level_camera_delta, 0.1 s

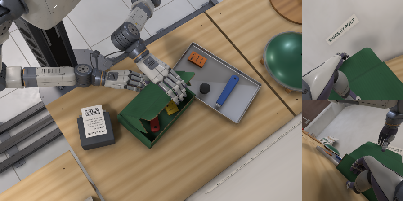R 13 1206 519, 76 64 -8, 64 -77 -7, 32, tips 15 23 125, 21 71 125, 4 70 125, -13 71 121, -28 73 110. L 84 1009 395, 33 85 -42, -63 53 57, 96, tips 15 37 106, 21 -130 107, 4 -130 108, -12 -131 104, -31 -125 84. Base. Camera 1238, 5 94 35, 100 -5 0

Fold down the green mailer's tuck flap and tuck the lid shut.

R500500500500500500501t500500500i500500500m500500500r500500501l500500499 L506527494503498503500t500500501i500500500m500500500r500500500l500500500 B500500500
